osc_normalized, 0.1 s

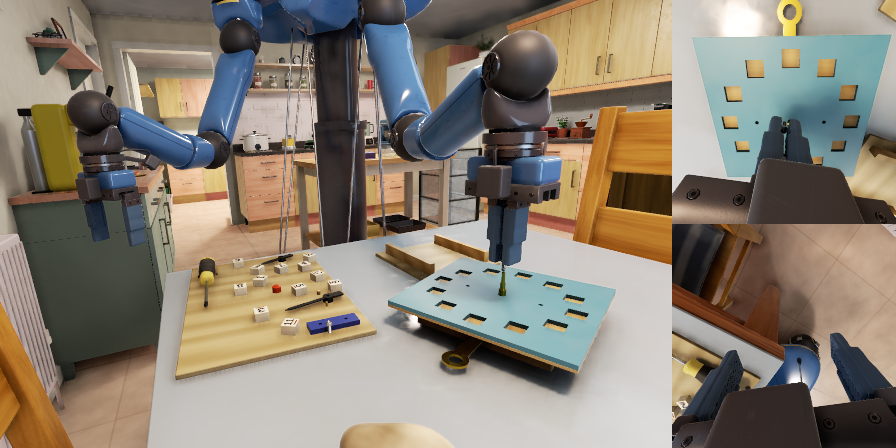R 590 -148 103, 0 0 -100, 0 -100 0, 94. L 518 514 111, 0 0 -100, -51 -86 0, 7. Base. Camera 1005 506 267, -88 -42 -24, -42 91 -5

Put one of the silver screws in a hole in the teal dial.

[0.000, 0.000, 0.000, 0.000, 0.000, 0.000, -1.00, -0.020, 0.088, -0.051, 0.011, 0.002, 0.068, 0.99, 0.000, 0.000, 0.000]
